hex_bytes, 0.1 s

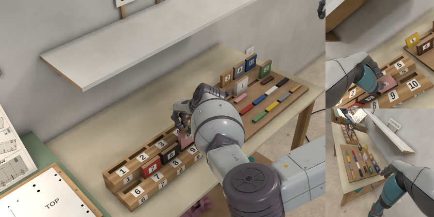R 740 743 1473, 0 100 0, -99 0 13, 119, tips 21 -14 152, 30 130 154, 6 130 155. L 31 924 979, -2 100 1, 68 2 -73, 10, tips 21 -43 153, 30 -73 154, 6 -73 155. Base. Camera 1824, -4 64 77, 100 7 0

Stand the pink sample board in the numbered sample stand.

800800800800800800000800800800800800800800800800800800800800800800FFF800800800800800800800800800800800800
